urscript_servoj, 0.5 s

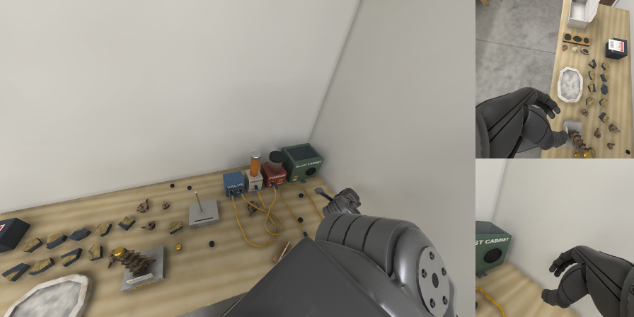R joints -48 12 44 131 -17 -68 92, 168 -578 1034, 28 -39 -88, -20 -92 35, 30, tips 12 18 104, 20 61 105, 6 61 105, -9 33 55, -18 33 50. L joints 82 108 -73 134 95 -72 145, 369 362 1233, 53 -62 -57, 11 -62 78, 30, tips 12 -18 104, 20 -60 105, 5 -61 105, -8 -34 55, -18 -33 50. Torso joints 901. Base. Head -36 43. Camera 117 -48 1577, 59 -43 -68, -59 -80 0
servoj([-0.8405, 0.2087, 0.7627, 2.2799, -0.2975, -1.1844, 1.6122]) # right
rq_move(161) # right
set_thumb([0.012, 0.018, 0.104]) # right
set_index([0.020, 0.061, 0.105]) # right
set_middle([0.006, 0.061, 0.105]) # right
set_ring([-0.009, 0.033, 0.055]) # right
set_little([-0.018, 0.033, 0.050]) # right
servoj([1.4281, 1.8866, -1.2798, 2.3452, 1.6566, -1.2609, 2.5242]) # left
rq_move(161) # left
set_thumb([0.012, -0.018, 0.104]) # left
set_index([0.020, -0.060, 0.105]) # left
set_middle([0.005, -0.061, 0.105]) # left
set_ring([-0.008, -0.034, 0.055]) # left
set_little([-0.018, -0.033, 0.050]) # left
set_torso([0.901])
set_base([0.000, 0.000, 0.0000])
set_head([-0.6351, 0.7510])

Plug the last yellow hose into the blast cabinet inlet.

servoj([-0.8674, 0.3856, 0.8042, 2.2195, 0.0559, -1.2526, 1.3382]) # right
rq_move(162) # right
set_middle([0.006, 0.060, 0.105]) # right
set_little([-0.018, 0.033, 0.049]) # right
set_little([-0.018, -0.033, 0.049]) # left
